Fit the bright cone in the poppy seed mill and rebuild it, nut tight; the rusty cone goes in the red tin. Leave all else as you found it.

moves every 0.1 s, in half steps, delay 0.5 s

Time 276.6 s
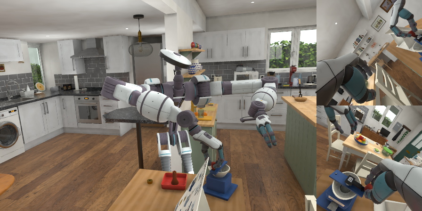C511 R559626510505600502583497445012t522541653i534574654m509573655e434537567 L639613532519581445527549583045t522475653i534409654m509409655e700559676

Rt500497500i500503500m500503500
Rt500493500i499508500m500509499
R500494500t500490500i499510500m500514499
R500486500
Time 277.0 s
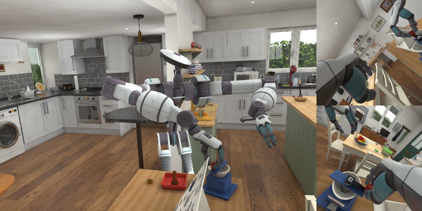C511 R559626510505600501583496445015t522540653i534576654m509574655e434537567 L639613532519581445527549583045t522475653i534409654m509409655e700559676

R500474500t500496500m500505500
R500464500e497482506
R500454500m500499500e497476508
R498448502e491478511
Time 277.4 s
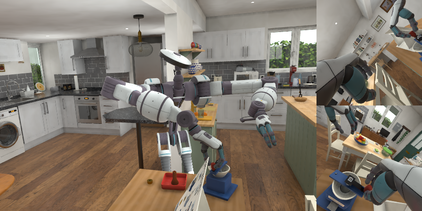C511 R559626510505600501583496445026t522535653i534581654m509580654e434537567 L639613532519581445527549583045t522475653i534409654m509409655e700559676

R483456508499506494500e469478520
R461472517498512488500e448484530
R440486525496520481500e418500542
R427500533495524477500e399518552
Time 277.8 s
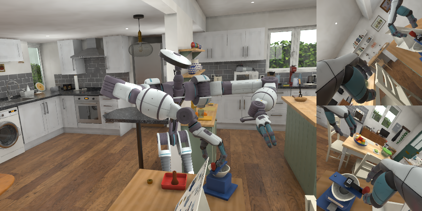C511 R559619510505600501583496445038t521529653i533587654m509588654e433533568 L639613532519581445527549583045t522475653i534409654m509409655e700559676

R421506538493524477500
R422510540495526477500
R420520542498530482500
R416528540500532486500
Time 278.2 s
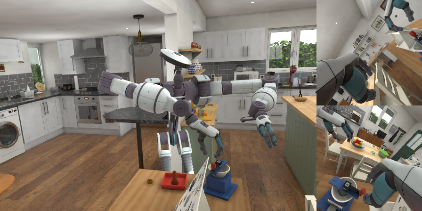C511 R554611512511599499579490440038t521529653i533587654m509588654e422530574 L639614532519581445527549583045t522475653i534409654m509409655e700559676

R416540540501532494500
R418550540506534501500e445540551
R425556537509534507500
R429558533511532511500
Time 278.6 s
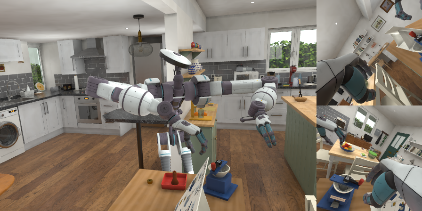C511 R537612520527596491563475426038t521529653i533587654m509588654e399542587 L638613532519581445527549583045t522475653i534409654m509409655e700559676

R431560534512532514500
R429562533514532514500
R429564533514532514500
R429564533512532514500e490510513
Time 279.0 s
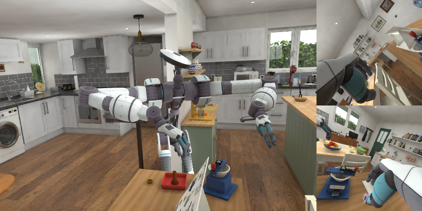C511 R519621528528595486541475412038t521529653i533587654m509588654e385553599 L638613532519581445527549583045t522475653i534409654m509409655e700559676

R429562531512532514500
R429560531514530516500
R433562532514528516500
R440554527512528514500
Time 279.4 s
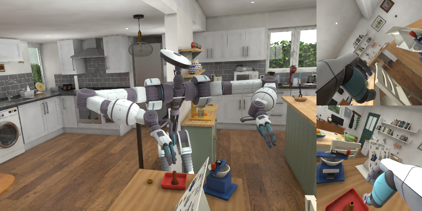C511 R503634535517598489520485403038t521529653i533587654m509588654e381558605 L639613532519581445527549583045t522475653i534409654m509409655e700559676

R453542520509522509500
R468530514507514507500
R483516508
R496506503501502504500
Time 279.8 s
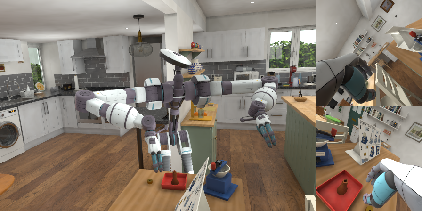C511 R485649544505600495495496400038t521529653i533587654m509588654e378561608 L639613532519581445527549583045t522475653i534409654m509409655e700559676

hold
hold
R500512498
R500526500
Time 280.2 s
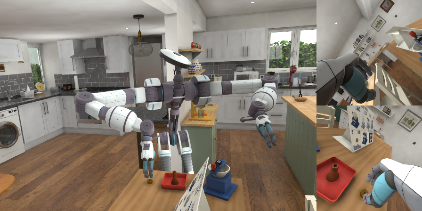C511 R478655547501600500484500401038t521529653i533587654m509588654e377563610 L639613532519581445527549583045t522475653i534409654m509409655e700559676

R500536500
R500538500e510508487
R500532500e507504489
R500524500
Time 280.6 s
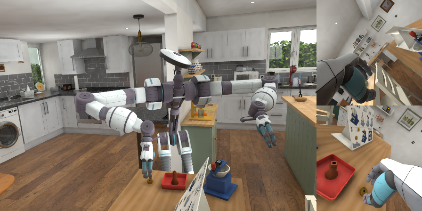C511 R478655547500600500484500401038t521529653i533587654m509588654e378563608 L639613532519581445527549583045t522475653i534409654m509409655e700559676

R500514500
hold
hold
hold
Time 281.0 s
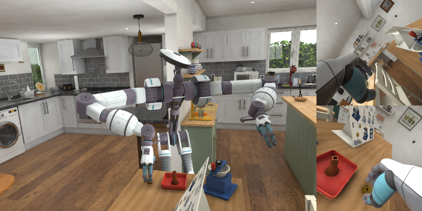C511 R478664547500600500484500401038t521529653i533587654m509588654e380565606 L639613532519581445527549583045t522475653i534409654m509409655e700559676

Rt500503500i500497500m500497500
Rt500504500i500496500m500496500
Rt500504500i500496500m500496500
Rt500504500i500496500m500496500
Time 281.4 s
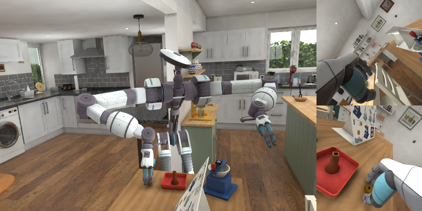C511 R478665547500600500484500401038t521529653i533587654m509588654e380566605 L639613532519581445527549583045t522475653i534409654m509409655e700559676

Rt500503500i500496500m500496500
Rt500503500i500496500m500496500
Rt500503500i500496500m500496500
Rt500502500i500499500m500499500
Rt500507498i500498499m500498499
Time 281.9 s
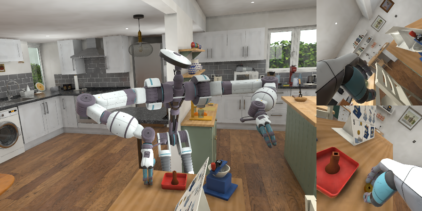C511 R478665547500600500484500401029t522533653i533582654m509583654e380566605 L639613532519581445527549583045t522475653i534409654m509409655e700559676

Rt501512497i499496499m499495498
Rt501513496i499495498
Rt501513497i499493498m500493498
R500498500
R500492500
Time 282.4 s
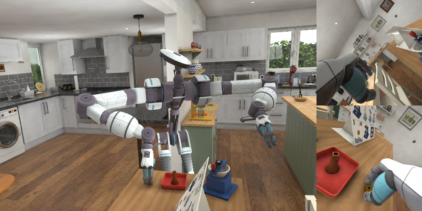C511 R478665547500600500484500401024t522535653i534580655m509580655e380566605 L639613532519581445527549583045t522475653i534409654m509409655e700559676

R500484500
R500472500
R502460500
R517450496498494498500
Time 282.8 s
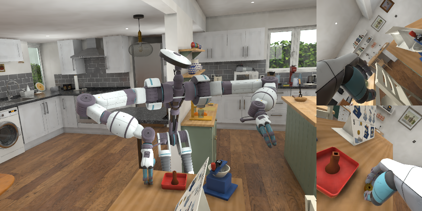C511 R478665547500600500484500401022t522537653i534579654m509579654e380566605 L639613532519581445527549583045t522475653i534409654m509409655e700559676

R534446490497488496500
R558444485493480491500e510478487
R577442482491474489500
R585440481490470487500
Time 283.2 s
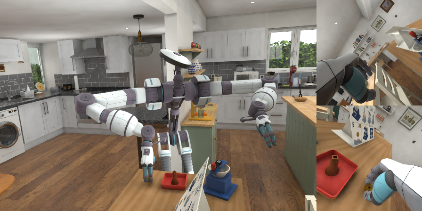C511 R478660547500600500484500401022t522537653i534579654m509579654e379564607 L639613532519581445527549583045t522475653i534409654m509409655e700559676

R587440479490470487500
R585440479490470487500e519480474
R585438479490470485500e521478475
R587440479488470484500e521482475
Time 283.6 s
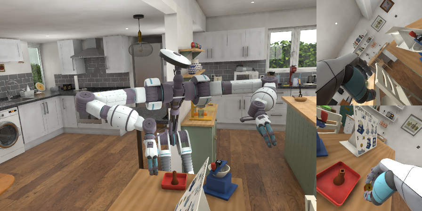C511 R490647544506600495498496400022t522537653i534579654m509579654e381560605 L639613532519581445527549583045t522475653i534409654m509409655e700558676

R587440479488470484500e526482473
R588440477490468485500e532478470
R588446477491468489500
R594454474495468495500
